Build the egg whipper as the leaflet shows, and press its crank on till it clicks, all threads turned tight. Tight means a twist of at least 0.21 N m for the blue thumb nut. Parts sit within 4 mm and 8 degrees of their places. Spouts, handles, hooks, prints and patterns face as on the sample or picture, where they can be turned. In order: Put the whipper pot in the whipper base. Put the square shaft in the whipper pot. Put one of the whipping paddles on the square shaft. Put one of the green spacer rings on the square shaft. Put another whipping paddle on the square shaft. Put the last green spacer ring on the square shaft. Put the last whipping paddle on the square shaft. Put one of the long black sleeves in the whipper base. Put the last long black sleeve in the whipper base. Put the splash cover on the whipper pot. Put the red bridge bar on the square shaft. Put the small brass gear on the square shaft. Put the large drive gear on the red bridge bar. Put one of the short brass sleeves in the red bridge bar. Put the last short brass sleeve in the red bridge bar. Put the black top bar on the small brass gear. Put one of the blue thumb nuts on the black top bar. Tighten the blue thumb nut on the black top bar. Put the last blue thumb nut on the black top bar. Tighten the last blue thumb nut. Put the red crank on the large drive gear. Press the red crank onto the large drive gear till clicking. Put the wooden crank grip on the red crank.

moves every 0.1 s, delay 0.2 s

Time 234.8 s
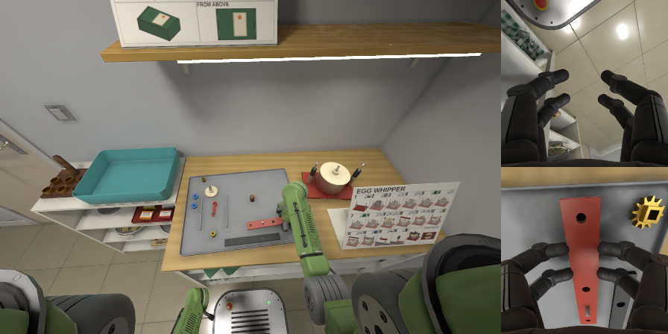C551 R539701332500600500511500401031t518476630i518523629m482523630r482477630e546638255 L434771249477597489455479413040t518528647i518472647m482472647r482528647e450647212

R500516500
R500503500
R500480500
R500474499r500512494
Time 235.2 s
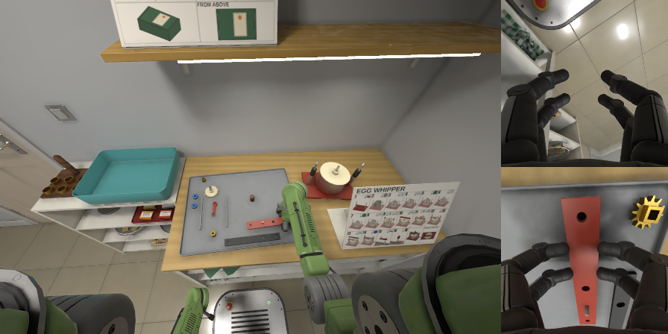C551 R539703332500600500511500401030t518476630i518522629m482523630r482477631e546638255 L434771249477597489455479413040t518528647i518472647m482472647r482528647e450647212

R500481498
R500491498
R500496500
hold
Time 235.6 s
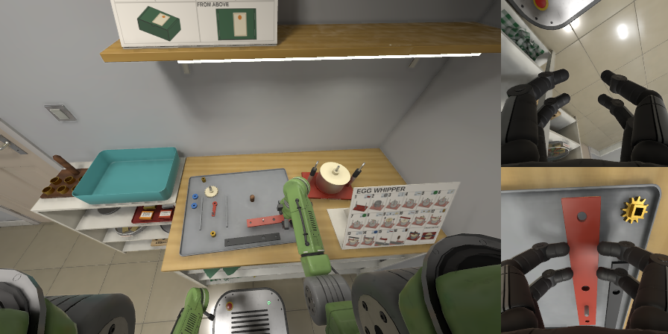C551 R539695332500600501511501401030t518476630i518522629m482523630r482477630e546636255 L434771250477597489455479413040t518528647i518472647m482472647r482528647e450647212

hold
R497501507
R495503516
R493504523
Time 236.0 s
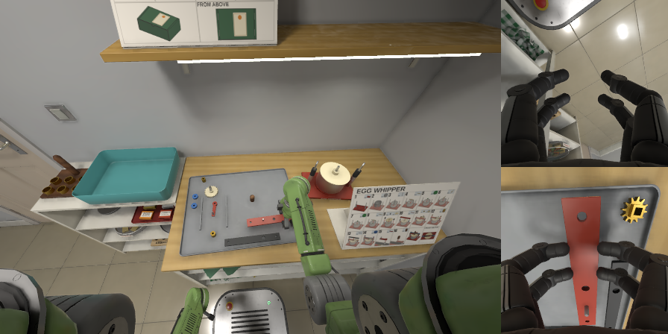C551 R539695333500600500511500401030t518476630i518522629m482523630r482477631e546636256 L434771249477597489455479413040t518528647i518472647m482472647r482528647e450647212

R493504523
R498500506
R504496486
R506494478
